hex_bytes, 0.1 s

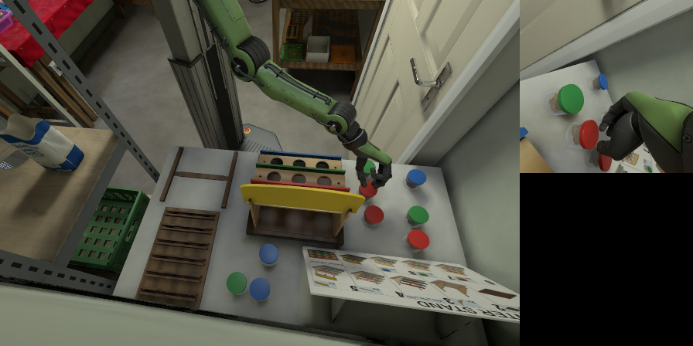R 282 655 352, 0 83 -56, 100 -2 -3, 15, tips 15 32 124, 24 62 125, 6 61 125, -10 41 66. Base. Camera 741, -5 85 52, 100 6 0

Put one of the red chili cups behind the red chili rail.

81E8088207FF7DF7CDD7F800800800800800800800800800800800800800800800
